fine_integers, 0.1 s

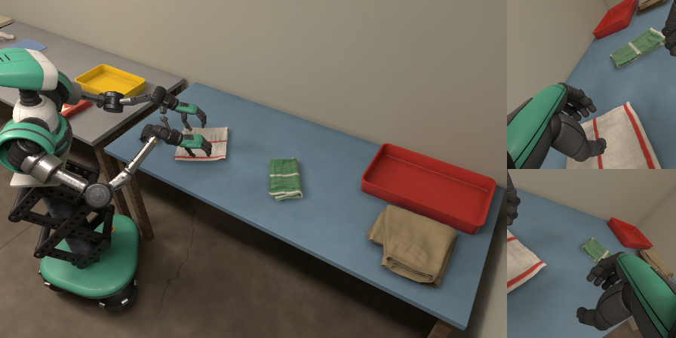R 658 -102 168, 19 10 -98, 98 9 20, 44, tips 15 17 125, 21 76 126, 4 77 125, -12 77 121, -28 79 110. L 654 87 167, 21 -10 -97, -98 5 -21, 44, tips 15 -17 124, 21 -77 126, 4 -76 125, -12 -77 122, -28 -79 109. Base. Camera 698 -1438 1296, 10 72 -68, 99 -17 -3
65806,-10167,16800,20439,22662,3169,4431,1498,1720,12451,2104,7643,12552,399,7659,12533,-1233,7685,12148,-2778,7890,10950,65366,8709,16709,-20844,22096,-3279,4422,1496,-1725,12445,2109,-7653,12558,405,-7641,12538,-1245,-7679,12206,-2783,-7858,10947,0,0,0

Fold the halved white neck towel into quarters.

65618,-4388,15847,21078,22336,2879,4467,1483,1650,12449,2108,7639,12554,398,7713,12564,-1269,7726,12161,-2768,7846,10953,66500,13806,15752,-20684,22674,-2911,4404,1515,-1673,12457,2106,-7651,12560,444,-7678,12482,-1244,-7683,12202,-2770,-7841,10948,-1,-12,3
